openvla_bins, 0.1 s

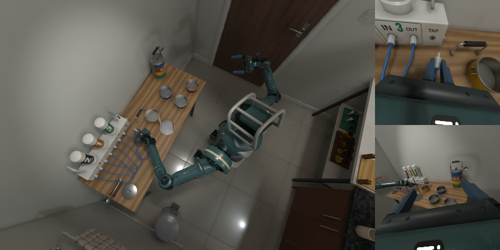R 316 -412 1180, -100 2 2, -2 -95 30, 110. L -387 48 1330, -63 -34 70, 66 -70 26, 14. Base. Camera 1375, 5 -29 -95

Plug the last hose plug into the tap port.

128 128 128 128 128 128 255 119 124 134 128 124 115 1 128 128 128
